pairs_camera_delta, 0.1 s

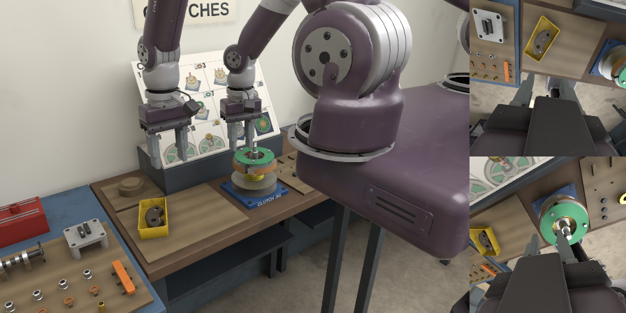R 17 -33 916, 2 90 44, 93 -18 33, 35. L -142 3 755, 1 90 44, 82 -26 52, 52. Base. Camera 532, -1 -90 -44

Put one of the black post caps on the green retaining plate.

R: position x=+8 y=-21 z=-7 rotation rx=+0.0 ry=-0.4 rz=-0.3 grip=-7 | L: position x=+0 y=+0 z=+0
